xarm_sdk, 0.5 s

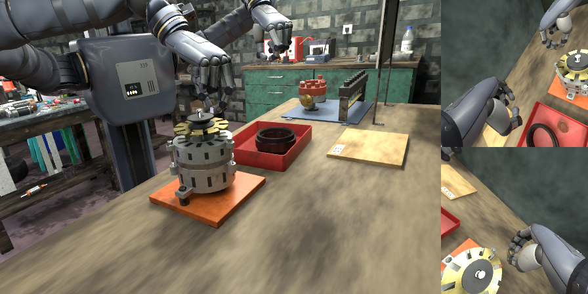R 585 -46 228, 1 0 -100, 91 40 1, 11, tips 15 34 124, 23 62 125, 6 59 125, -10 43 56, -22 42 51. L 513 184 274, 1 0 -100, -97 25 -1, 7, tips 18 -32 107, 18 -63 108, 6 -43 74, -10 -40 66, -21 -39 60. Camera 1002 -344 345, -75 55 -37, 62 78 -9
right.set_servo_cartesian([585.5, -45.6, 228.4, 179.4, 0.1, 113.8])
right.set_gripper_position(100)
right.move_thumb(14.8, 34.2, 124.2)
right.move_index(23.4, 62.4, 125.5)
right.move_middle(5.7, 58.6, 124.9)
right.move_ring(-9.8, 42.7, 55.6)
right.move_little(-22.0, 42.0, 50.8)
left.set_servo_cartesian([513.5, 184.0, 273.9, -179.7, -0.1, -104.6])
left.set_gripper_position(58)
left.move_thumb(17.5, -31.5, 106.6)
left.move_index(17.8, -62.8, 108.0)
left.move_middle(6.4, -43.3, 74.3)
left.move_ring(-9.8, -40.1, 65.9)
left.move_little(-21.4, -38.8, 59.6)

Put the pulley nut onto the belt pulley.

right.set_servo_cartesian([514.9, -36.3, 232.3, 180.0, 0.0, 120.3])
right.set_gripper_position(5)
right.move_thumb(16.9, 48.3, 119.2)
right.move_index(22.4, 51.4, 121.5)
right.move_middle(5.7, 52.9, 122.7)
right.move_ring(-10.7, 42.4, 55.8)
right.move_little(-21.6, 41.8, 51.3)
left.set_servo_cartesian([513.3, 184.3, 273.6, -179.6, -0.1, -104.6])
left.set_gripper_position(55)
left.move_thumb(17.4, -31.6, 106.6)
left.move_index(17.7, -62.5, 107.9)
left.move_middle(6.3, -43.4, 74.6)
left.move_ring(-9.8, -40.2, 66.1)
left.move_little(-20.8, -38.9, 59.0)
